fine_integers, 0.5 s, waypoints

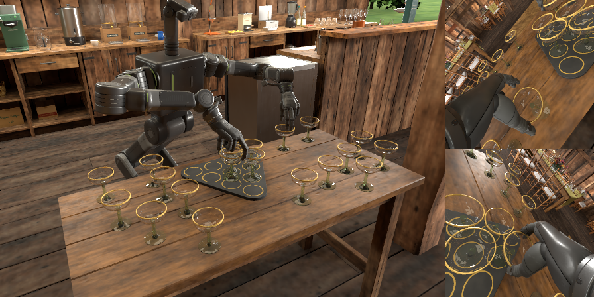R 504 -160 882, -1 0 -100, 96 27 -1, 78, tips 15 3 125, 24 97 126, 6 95 126, -11 43 56, -22 42 51. L 490 257 872, 0 0 -100, -74 68 0, 96, tips 15 13 123, 24 -106 124, 6 -106 126, -10 -40 66, -21 -39 60. Base. Camera 1185 -998 1423, -59 68 -43, 76 64 -2
50416,-16043,88188,-18906,-25029,69,7821,1510,305,12452,2369,9709,12551,550,9541,12552,-1052,4276,5604,-2196,4167,5092,48971,25651,87171,12642,-28727,-2,9600,1510,1258,12283,2373,-10568,12396,635,-10586,12557,-977,-4018,6565,-2150,-3939,5950,0,0,0

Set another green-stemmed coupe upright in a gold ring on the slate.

50275,-16040,85880,-19101,-25260,73,6301,1607,3956,11987,2110,7697,12642,682,7687,12351,-1074,4304,5597,-2145,4144,5130,48849,25677,84835,12638,-28725,-1,9544,1505,1236,12290,2375,-10555,12400,629,-10593,12576,-981,-4097,6500,-2133,-3941,5961,-1,0,-1
